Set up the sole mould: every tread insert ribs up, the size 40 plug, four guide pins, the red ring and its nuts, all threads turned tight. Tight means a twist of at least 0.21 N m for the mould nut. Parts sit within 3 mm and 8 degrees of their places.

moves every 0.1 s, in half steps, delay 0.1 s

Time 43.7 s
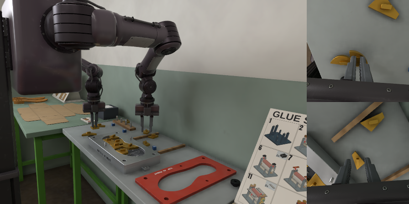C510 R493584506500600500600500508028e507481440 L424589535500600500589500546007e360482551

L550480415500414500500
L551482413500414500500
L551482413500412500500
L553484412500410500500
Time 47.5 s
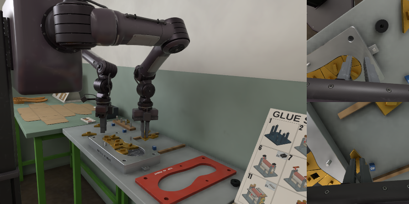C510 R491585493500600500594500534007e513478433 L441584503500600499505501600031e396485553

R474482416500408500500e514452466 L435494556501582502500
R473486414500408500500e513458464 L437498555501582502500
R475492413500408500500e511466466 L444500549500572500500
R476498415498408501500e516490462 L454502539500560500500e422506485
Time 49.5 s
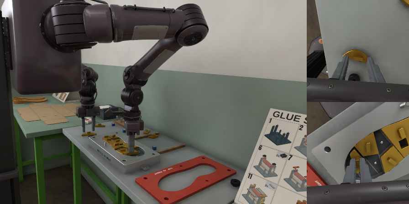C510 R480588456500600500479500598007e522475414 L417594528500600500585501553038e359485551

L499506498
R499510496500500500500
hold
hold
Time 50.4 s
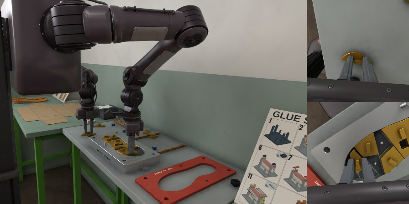C510 R480588456500600500479500598017e522475414 L417596528500600499585501553019e359486551

R523476494500482500500 L515466478500522500500
R542474492500466500500e509484463 L533464461502542499500
R565476492502450499514e514492443 L549462443502562499500
R588482489502436499500e514496433 L564464426501582502500
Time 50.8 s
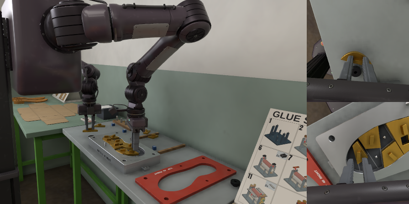C510 R485584455500600499465501594017e524472409 L421589523500600500593500537019e362484552

R603484488500426500500e509502434 L578466415501596502500
R608486488500420500500e506502439 L580472411500600500500
R605486488500420500500e503506452 L577474411500600500500
R603488488500420500500e501502463 L575480410500600500500
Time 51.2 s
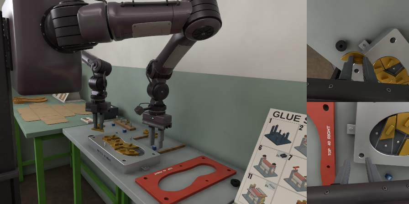C510 R507581454500600500422500562031e526471394 L437582506500600500595500469019e391483554

R600492487500420500500e499490483 L576488412499600498500
R591492489502428499500e498492491 L577494414499600498500
R575492495502442499500e501506494 L579496412500600500500
R549496494499460498500 L579498412500600500500
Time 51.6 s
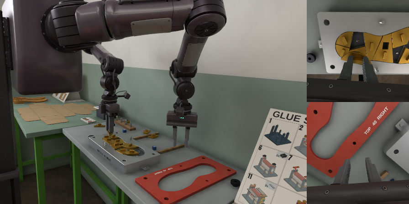C510 R529579451500600500400500509031e526470387 L455579487500600500546500411019e420481544

R528498496499476498500 L577502411499602498500
R510496500500488500500 L574506413499602498500
L572504417499598498500
L564504426499586498500
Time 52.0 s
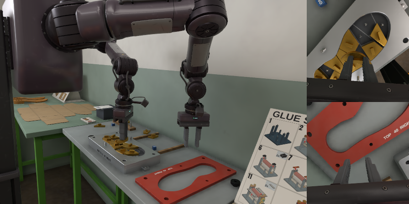C510 R537578450499600500401499488031e526471387 L473580467499600501470500405019e442479525

L554506439499572498500
L536506459499550498500
L520504477499530498500
L507500492499514498500
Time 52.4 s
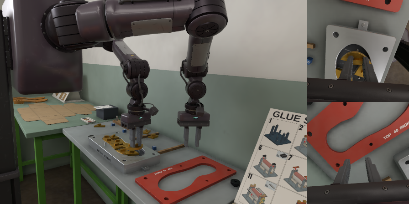C510 R537578450500600500401500488031e526471387 L485582453500600500424500434019e451478509

hold
R497498500
hold
hold
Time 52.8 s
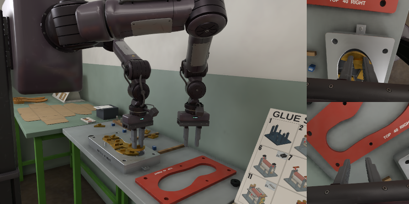C510 R537578451500600500401500487031e526471387 L486582452500600500421500439019e452477508

hold
R496498501 L496498501
R495498504 L494500502
L495500504
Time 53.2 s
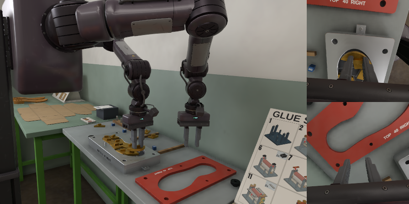C510 R537578450500600500401500488031e526471387 L486582452500600500421500439019e452477508

R496498501
hold
hold
L497504500503502500500
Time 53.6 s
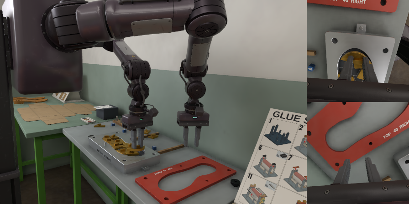C510 R537578451500600500401500488031e526471388 L486582453500600500421500439019e452477508

L496510501
L496518501
L497522502
L496520501
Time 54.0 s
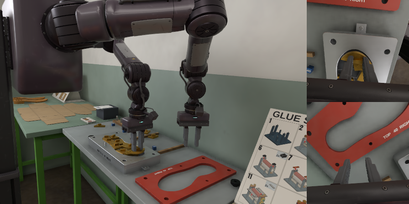C510 R537578451500600500401500488031e526471388 L486586453500600501420500440019e452479507

L497518500
L498514501
L497510500500500500510
L497502500500500500509
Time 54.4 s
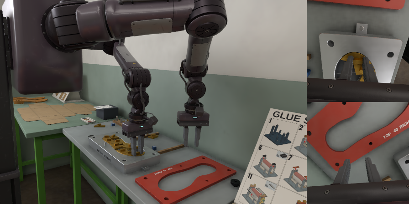C510 R537578451500600500401500488031e526471388 L486590453500600501420500440019e453481506

hold
hold
hold
hold
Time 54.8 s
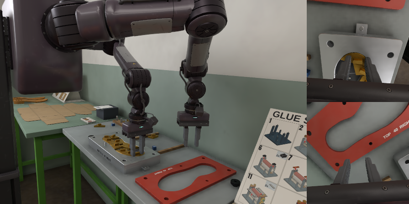C510 R537578451500600500401500488031e526471388 L486590453500600501420500440028e453482506

hold
L497492500
L497482502
L497476512500496497500
R497498502 L495476527501490494500
R491500512502500499500 L496478549501480492500
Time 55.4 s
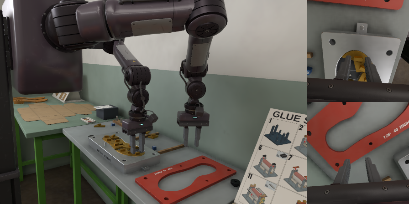C510 R537578451500600500401500488031e526471388 L486587454500600501421501439028e452480508

R485502522504500499500 L494482573501470489510
R474502544508500501500 L494484596502462486500
R464504564514500502500 L494488612502458483500
R455506584518498504500 L492492619499456480500e432488582
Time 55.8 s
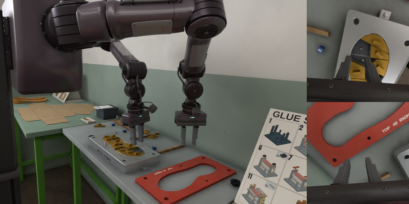C510 R534579456500600504401500488031e526472390 L485583469508600503436508423028e445477521

R449504597521498504500 L491496617497454480500e426492577
R445504602522498503500 L492498616497454480500
R444506603522498503500 L493500617497456480500
R445506602522498503500e490520559 L495500616494456479500
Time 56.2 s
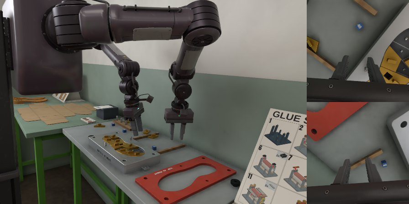C510 R524581477497598519401500486031e526476398 L484582496522597507468514406038e428475539

R447506603522498503500e490524559 L492502616493456478500
R445506602522500503500e486530557 L492502616491456476500
R447504598522500503500e484530554 L492502613490458477500
R454502587520498502500e483530549 L495502601489464480500
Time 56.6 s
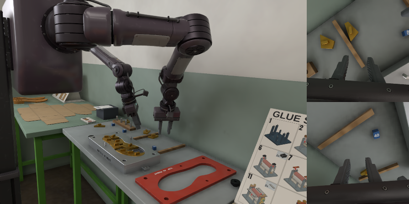C510 R512582500494594534401500485031e524482410 L483582522535593511504510401038e407477550

R463504570517498502500 L495504581492472483500
R475502545511500501500 L496502557494480489500
R487498526507500499500 L499498531497488492500
R492500509 L500500510499494496500
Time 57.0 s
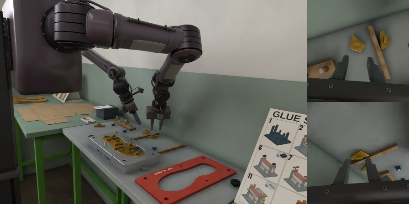C510 R504583517493589545401500484031e521487419 L482583541543589513527501404038e393479554

R498498501503500500500
R500498497 L500498497
hold
hold
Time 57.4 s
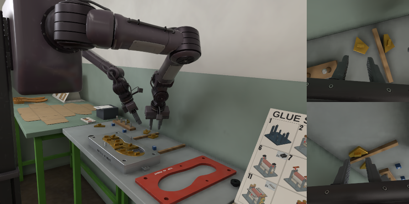C510 R503583518493588547401500484031e520487419 L482584542544589514529500404038e392480554

hold
R502498496 L501498494
L502496493
hold
hold
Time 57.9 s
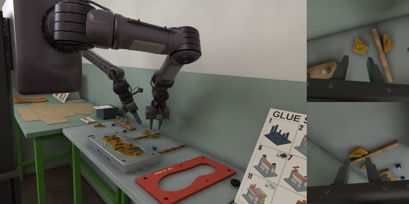C510 R504583518493588547401500484031e520487419 L483583542544589514529500404038e392480554

hold
R497510512488500497507
R494524528473498495500
R490532536469498496500 L498500501
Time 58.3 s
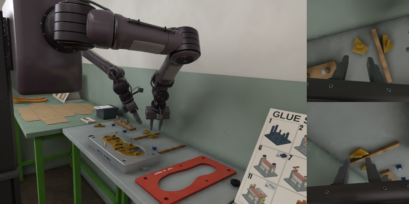C510 R504585519493590543401500484031e519487423 L483583542544589514529501404038e392480554

R492534532472500494500
R492528519482500496500
R495524504492500499500
R502520496
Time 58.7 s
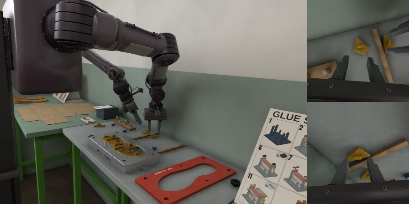C510 R502592526495597524401500483038e506490441 L483584543544589514529500404038e392480554

R502514496502500499462
hold
hold
hold
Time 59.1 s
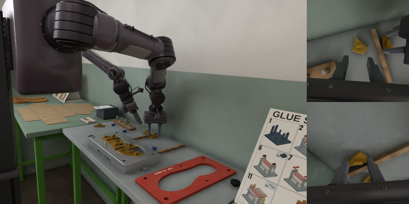C510 R502595526496597524401500483038e504493443 L483583542544589514529501404038e392480554

hold
R499498496
L498498497
R499492496 L490494500498500507500
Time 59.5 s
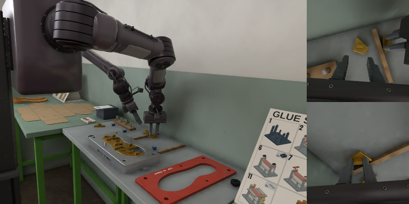C510 R502595527496597524401500483019e504493443 L483583542544589514529500404038e392480554

R499486496 L477490506496500514500
R497478492498508501500 L457488513491502527500
R492476483495518504500 L435488521488502540500
R486474473492532506500 L427486524486500544500e526472495
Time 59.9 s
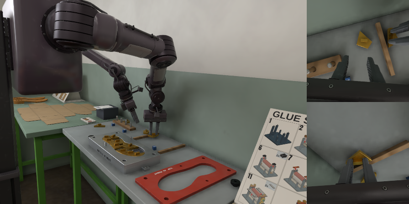C510 R502593526496597523401500486019e505491442 L477582544534594510529500404038e392478554

R482472461490548510500 L429486523486500544500
R476472453489564511500 L447484517490500533500
R471476444486576511500 L466486509495500522500
R467476442485580510500 L484492502
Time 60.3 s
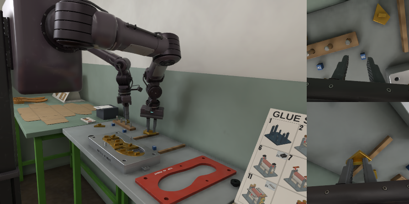C510 R498587519497598518403493522019e509490438 L463579550505600501528500404038e395472553

R467478442485580507500
R467480442485582507500 L496498498
R468482444487582506500e506490495
R468484444487582503500e504462505
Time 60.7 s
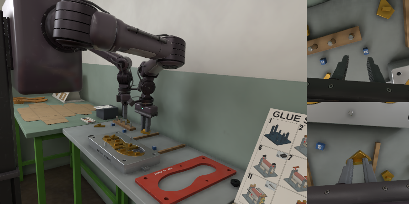C510 R491583507499600508434493575019e512493433 L461579550501600500528500404038e396472553

R470484442487582500500e500450510
R470486442486582498500e496448511
R468490441488582497500e493448513 Le509502498
R468492444488582494500e490458513
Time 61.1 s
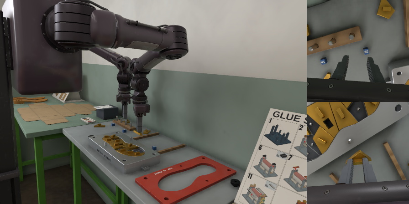C510 R484580495501600499491501600019e513483434 L461578550501600500528500404038e396472553

R468494444488582491500e490468513 L500498497
R470498442490582490500e490472510
R470500442490584490500e490482510
R468502444490582487500e490492510
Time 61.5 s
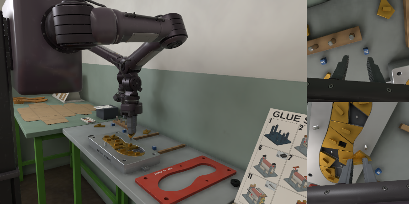C510 R477579482503599489551508585019e511475436 L461579550501600500528500404038e396472553

R468504444490580485500e490492513
R473506450490570485500e490496513
R478506459493556488500e492502509 L500498497500500500500
R484508470495540491500e493502508
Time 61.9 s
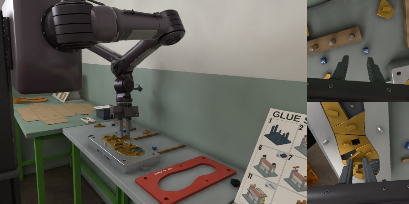C510 R471580471505598480591504542019e509473438 L461578550501600500528500404038e396471553

R492504481498524494500e493488508
R497502490500512497500
hold
R499498498500500500500
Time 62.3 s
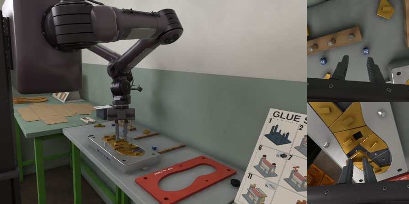C510 R469581467505597477598500521019e507472440 L461579550500600500528500404038e397472553

hold
hold
R500504497
R499512496
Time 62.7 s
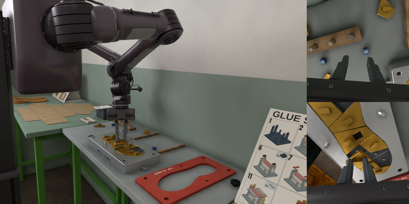C510 R469581467505597477598500521019e507472440 L461579550500600500528500404038e397472553

R499518496499500498500
R499522498
R499520498
R499518498
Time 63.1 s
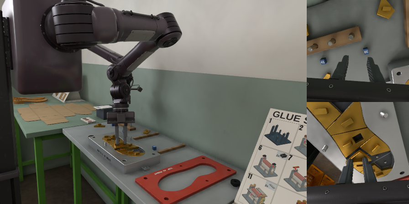C510 R469585467506597476598500521019e506475441 L461579550500600500528500404038e397472553

R499514496
R499510496500500500510
R499504498500500500509
hold
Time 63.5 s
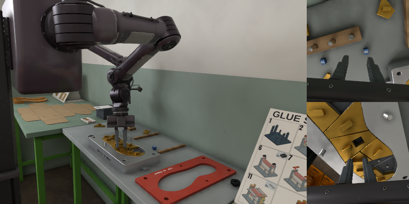C510 R469589467506597476598500521019e506477442 L461579550500600500528500404038e397472553

hold
hold
hold
L498498497
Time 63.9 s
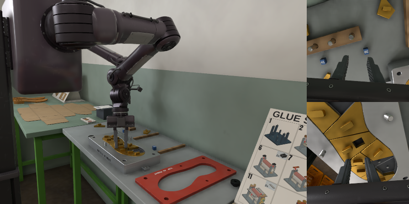C510 R468589467506597476598500521028e506477442 L461579550500600500528500404038e397472553

R500490497 L490498500
R502480496 L475502504500498500490
R509476493503500500500 L455504510
R522476485504498502500 L434506516500496500500e439518507
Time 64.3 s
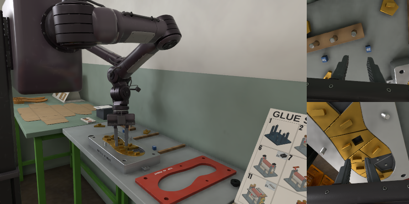C510 R469586467505597476598500521028e506476441 L458579551500600500529500404038e394472553

R543478477505498503500e531470458 L416506523500494500500e420522505
R565480469507496502503 L401508527500494500500e403520500
R587484459510494503500 L397508528500494500500e404524492
R600486452512494503500 L396510526501494502500e406526485
